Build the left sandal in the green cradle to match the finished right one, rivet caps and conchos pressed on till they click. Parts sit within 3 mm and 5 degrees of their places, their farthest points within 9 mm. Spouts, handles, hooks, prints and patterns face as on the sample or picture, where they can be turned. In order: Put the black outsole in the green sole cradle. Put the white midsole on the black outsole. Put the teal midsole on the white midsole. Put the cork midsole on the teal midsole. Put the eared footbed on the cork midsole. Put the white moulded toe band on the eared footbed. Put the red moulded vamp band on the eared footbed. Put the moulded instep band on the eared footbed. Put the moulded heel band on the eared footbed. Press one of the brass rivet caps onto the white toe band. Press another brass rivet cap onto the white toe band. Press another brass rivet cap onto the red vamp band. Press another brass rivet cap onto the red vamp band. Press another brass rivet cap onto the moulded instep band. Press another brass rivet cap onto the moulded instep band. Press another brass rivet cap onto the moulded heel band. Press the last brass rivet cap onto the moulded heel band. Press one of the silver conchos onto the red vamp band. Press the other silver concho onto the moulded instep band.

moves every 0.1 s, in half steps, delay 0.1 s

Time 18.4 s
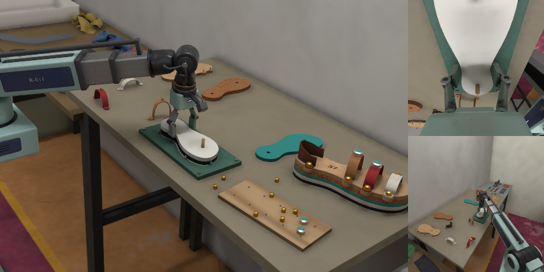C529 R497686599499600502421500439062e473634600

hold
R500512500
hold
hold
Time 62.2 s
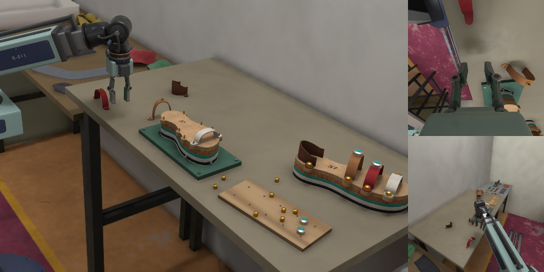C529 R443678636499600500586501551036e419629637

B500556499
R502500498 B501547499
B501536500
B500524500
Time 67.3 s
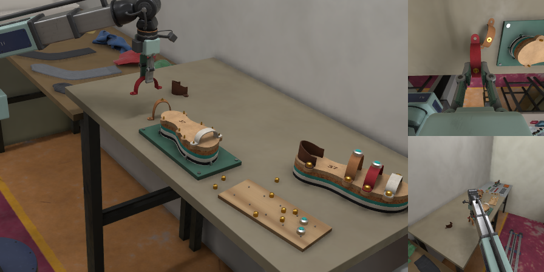C529 R466661639500600500561500421020e443612643

B500458500
B500448500
B500441499
B500436499
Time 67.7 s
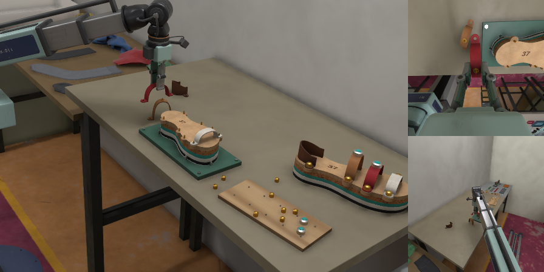C529 R478661624500600500561500421020e452612630

B499433500
B499433500
B500436500
B500441499
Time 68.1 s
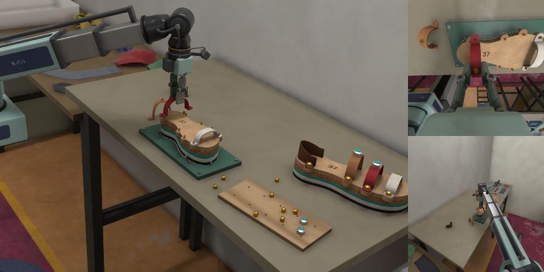C529 R494661601500600500561500421020e469612608

B500448500
B500457500
B500468500
B500480500
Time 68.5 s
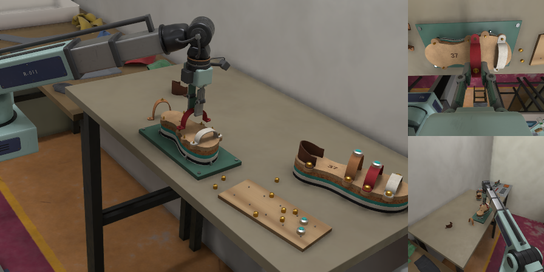C529 R507661585499600500561501421020e482612590

hold
hold
hold
hold
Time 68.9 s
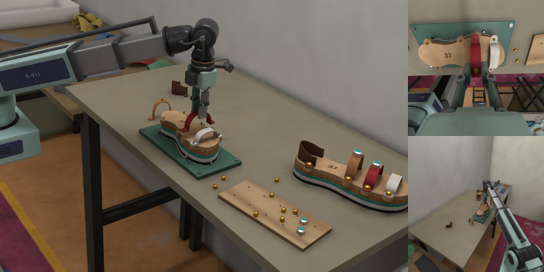C529 R509661583500600500561500421020e486612586

R500500498500502500500
R500500500
hold
hold
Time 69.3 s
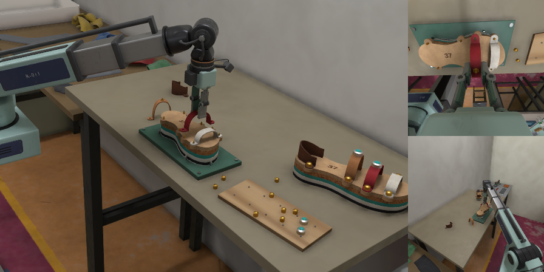C529 R509661583500600500560500420020e485612586

R504504496
R506508494
R506514494500498500500
R504518496
R502520498
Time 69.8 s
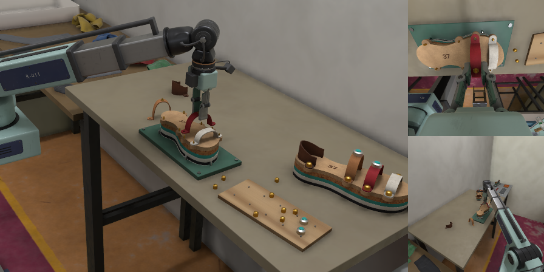C529 R509662582500600500560500420020e486613585

R500520500500500498500
R500518500
R498516500
R500510500
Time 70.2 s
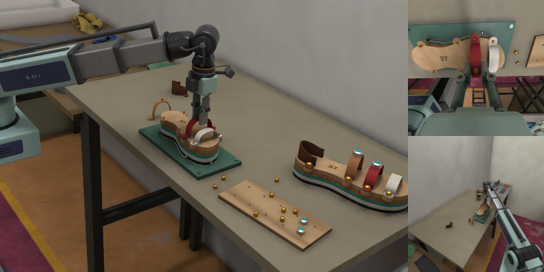C529 R510666582500600500561500421020e486616585

R500506500
hold
hold
R500500500
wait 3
R500500500500500500510
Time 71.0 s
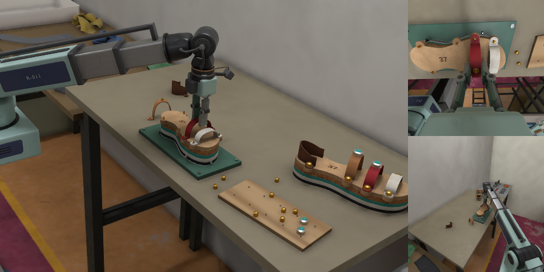C529 R509667582500600500561500421020e486617585

R502500500500500500509
hold
hold
R500496500
R498488500
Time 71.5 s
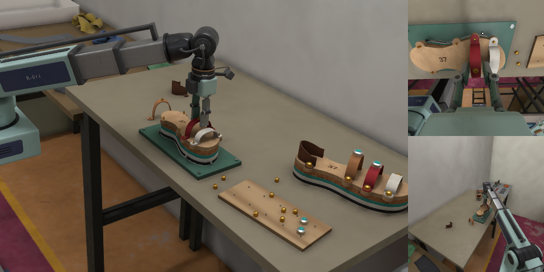C529 R510667582500600500561500421029e486617585

R496472506500502500500
R490454516500504500500
R481448536500506500500
R465462567500512500500
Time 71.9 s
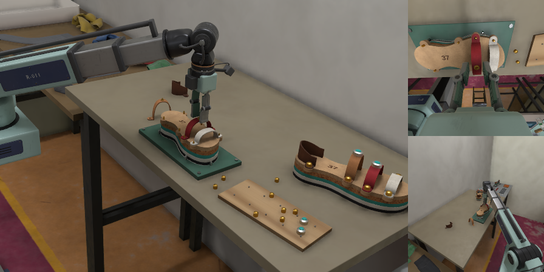C529 R509664582500600500560500420029e485614586

R450482593500516500507
R442502609500520502500
R440514613500520502500
R440520613502520500500
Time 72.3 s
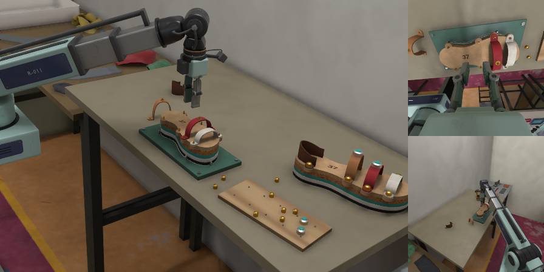C529 R502658596500600500553499415032e478610598

R440526611502520500500
R440528611502520500500
R442532609502520502500
R444536609500520500500
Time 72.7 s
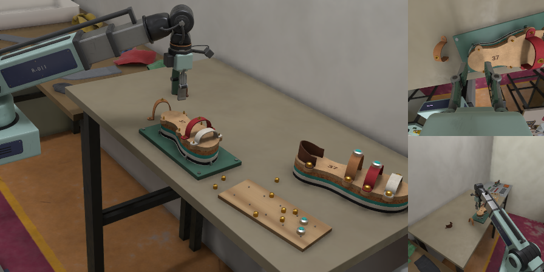C529 R492662615500600500543500409036e468614614

R446538601500520500500
R454540589500516500500
R463540569502512500500
R477536542502508500500
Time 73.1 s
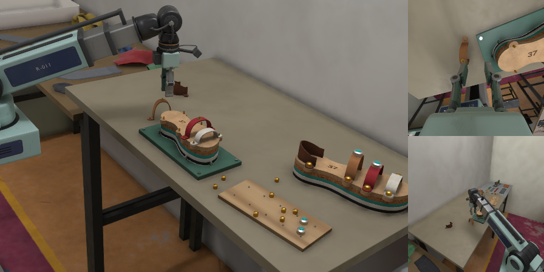C529 R482668633500600499532499405036e459620629

R488528522
hold
hold
hold
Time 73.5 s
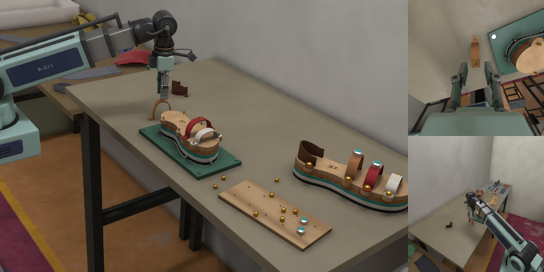C529 R479673639500600500528500404036e456624633

hold
R500508500500500502500
R498518500
R498528500
R500532500
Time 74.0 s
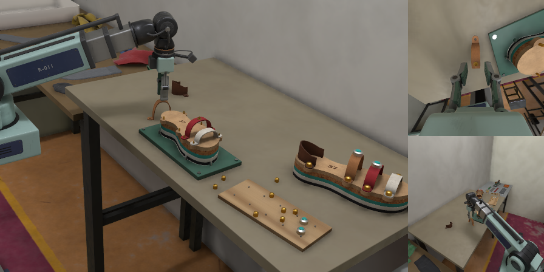C529 R479675639500600500528500404036e456625633

R500528500
R500522500
R500512500
hold
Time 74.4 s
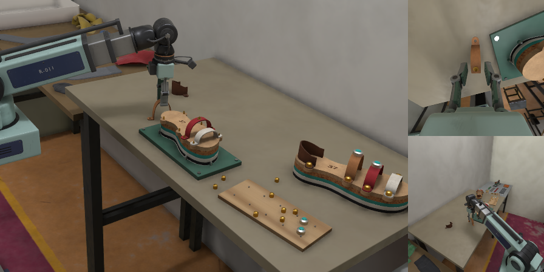C529 R479680639499600500528500404036e456629633

hold
R500500500500500500479
hold
hold
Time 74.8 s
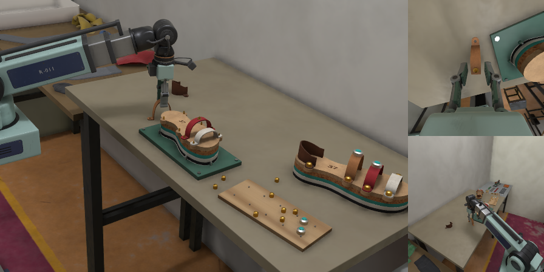C529 R479680639499600500528500404036e456630633

hold
hold
hold
R500500500500500500492
hold
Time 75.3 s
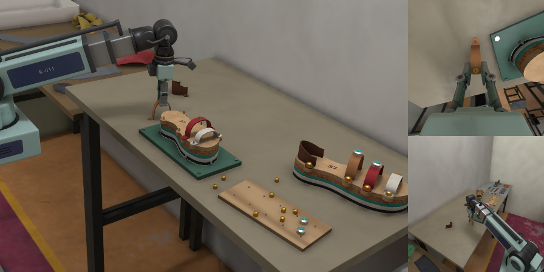C529 R479680639499600500528500404020e456630633

hold
R500488500
R502472498
R506444488500498500500
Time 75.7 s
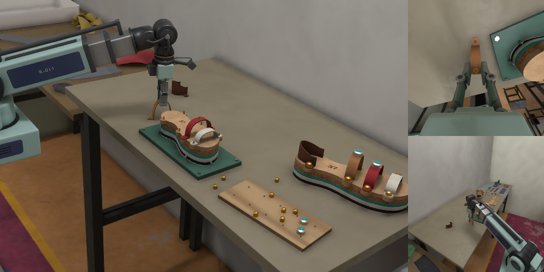C529 R479679639499600500528500404020e456630633

R514422474500494500500
R527412448500488500500
R537416425500484500500
R548432405500480500500
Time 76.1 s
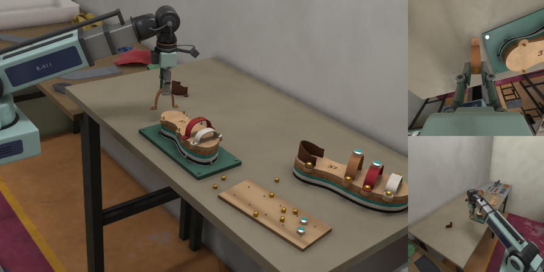C529 R482667633500600500532500405020e458620630

R552448393500478500500
R556462387500476500500
R558472385498476500500
R558478383498476500500
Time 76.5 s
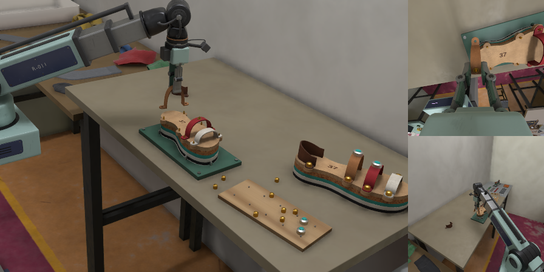C529 R491658615499600501545501411020e467611615

R556486385498476500500
R550496395500478498500
R543506413500480498500
R529514441498486498500
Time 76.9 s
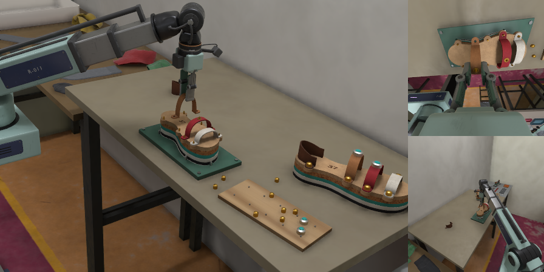C529 R499655598499600501555501417020e476608599

R517518466498492500500
R508514484
hold
hold
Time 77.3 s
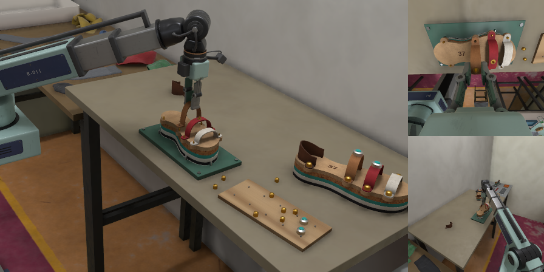C529 R503658590500600500561500420020e480610592

hold
R500506502
R500512502
R500516502
R500518502
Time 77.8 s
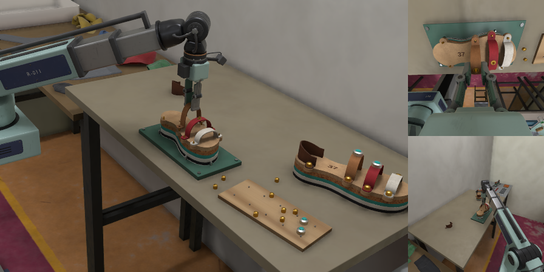C529 R503659590500600500561500420020e480611592

R500518502
R500518502
hold
hold
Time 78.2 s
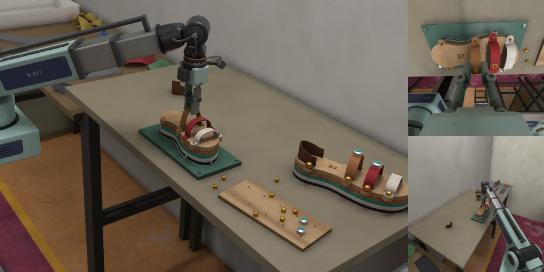C529 R503662590500600500561500420020e480613593

R500500500
hold
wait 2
R500500500500500500510
R500500500500500500509
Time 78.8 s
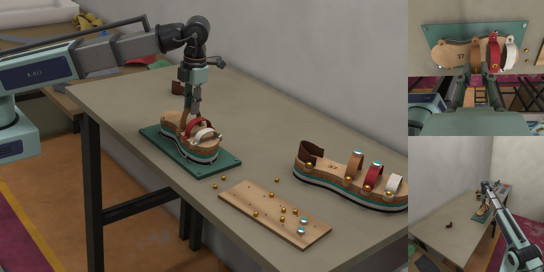C529 R503662590500600500561500420020e480613593

hold
hold
hold
R500492500
R500480500
